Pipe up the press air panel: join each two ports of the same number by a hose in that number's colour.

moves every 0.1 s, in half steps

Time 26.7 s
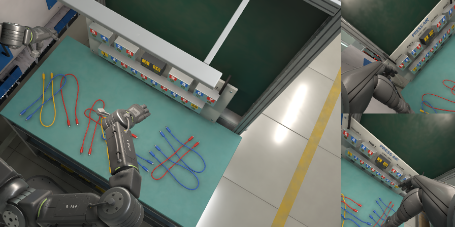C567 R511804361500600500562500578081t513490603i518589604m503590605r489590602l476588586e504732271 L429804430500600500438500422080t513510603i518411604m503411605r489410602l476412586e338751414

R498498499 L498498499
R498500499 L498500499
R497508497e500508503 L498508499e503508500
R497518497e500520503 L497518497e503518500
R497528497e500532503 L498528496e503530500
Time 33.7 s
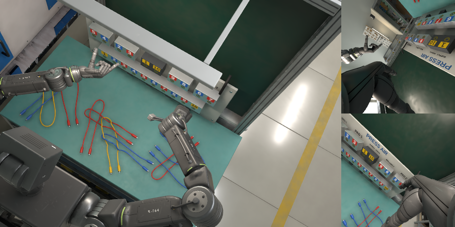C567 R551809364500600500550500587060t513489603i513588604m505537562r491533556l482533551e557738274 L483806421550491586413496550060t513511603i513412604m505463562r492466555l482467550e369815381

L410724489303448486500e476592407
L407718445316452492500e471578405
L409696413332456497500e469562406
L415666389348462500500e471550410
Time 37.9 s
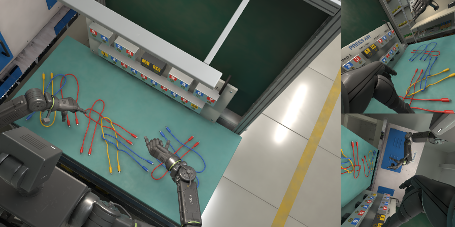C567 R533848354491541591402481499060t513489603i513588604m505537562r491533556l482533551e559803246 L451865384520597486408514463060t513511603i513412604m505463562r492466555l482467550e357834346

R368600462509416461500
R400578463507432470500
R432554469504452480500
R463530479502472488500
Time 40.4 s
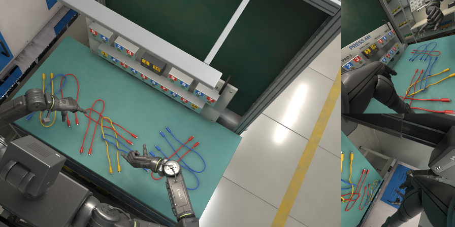C567 R514862347462541583409500458060t513489603i513588604m505537562r491533556l482533551e561819253 L451865384520597486408514463060t513511603i513412604m505463562r492466555l482467550e356849353

Re506530492 Le507542526
Re505532494 Le508542528
Re505532494 Le510542529
Re505532494 Le508540531
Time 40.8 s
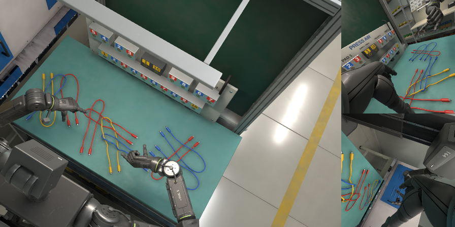C567 R514862347462541583409500458060t513489603i513588604m505537562r491533556l482533551e562824251 L451865384520597486408514463060t513511603i513412604m505463562r492466555l482467550e357856357

Re504534495 Le510540532
Re504534495 Le511540533
Re504536495 Le514540533
Re503536497 Le514538533
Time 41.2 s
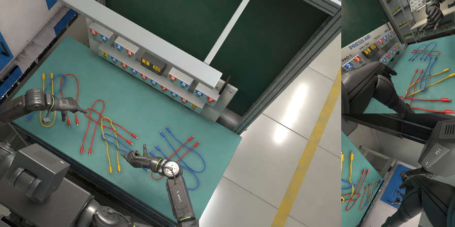C567 R514862347462541583409500458060t513489603i513588604m505537562r491533556l482533551e563829250 L451865384520597487408514463060t513511603i513412604m505463562r492466555l482467550e359863363

Re503536497 Le511532533
Re504536498 Le506524536
Re503538500 Le501516540
Re503540500 Le499512541
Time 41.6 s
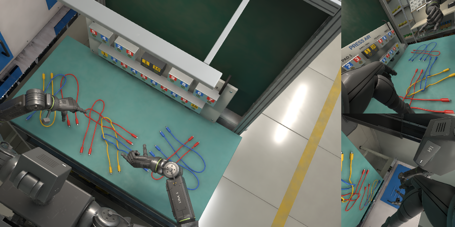C567 R514862347462541583409500458060t513489603i513588604m505537562r491533556l482533551e564835250 L451865384520597486408514463060t513511603i513412604m505463562r492466555l482467550e360867369

Re503542500 Le499510538
Re502540501 Le499508536
Re503540503 Le499508533
R498500499e503538503 L498500499498500499500e501508530
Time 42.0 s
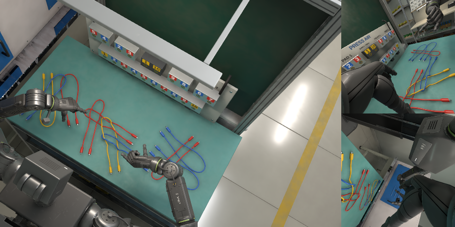C567 R514862347462541583409500458060t513489603i513588604m505537562r491533556l482533551e564842250 L451865384520597487408514463060t513511603i513412604m505463562r492466555l482467550e360869375

Re502536504 Le501506527
Re502532504 Le502504523
Re502528504 L498500499500500500500e500502518
Re502524504 Le501502514
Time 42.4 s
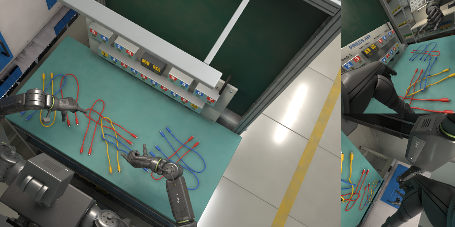C567 R514862347462541583409500458060t513489603i513588604m505537562r491533556l482533551e564848250 L451865384520597486408514463060t513511603i513412604m505463562r492466555l482467550e360870379

Re502522504 Le501502511
Re500518503 Le501502508
R498502499e500516503 Le501502508
Re500512506
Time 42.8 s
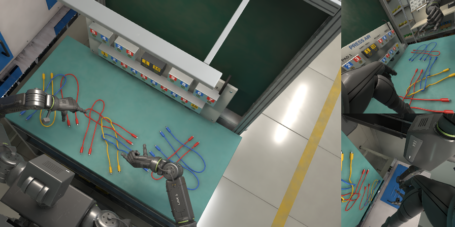C567 R514862347462541583409500458060t513489603i513588604m505537562r491533556l482533551e565851250 L451865384520597486408514463060t513511603i513412604m505463562r492466555l482467550e360870381

hold
hold
hold
L510524513499506502500t500496501i500504501e497496500
L523550532499512504500t500492501i500510497e499490504
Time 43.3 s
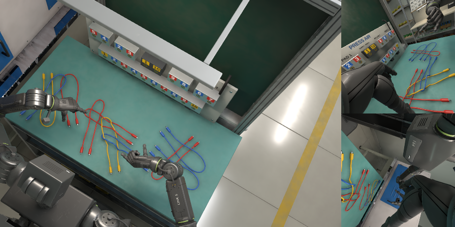C567 R514862347462541583409500458060t513489603i513588604m505537562r491533556l482533551e565851251 L452866385520597486408514464059t513510603i513414605m505463562r492466555l482467550e360870381

L539588556499520507500t500489496i500512491e505488510
L552612575499524507500t500487490i500510489e521492518
L558628586499528510500t500488487i500509488e550514524
L562634591499528510500t500490490i501510494
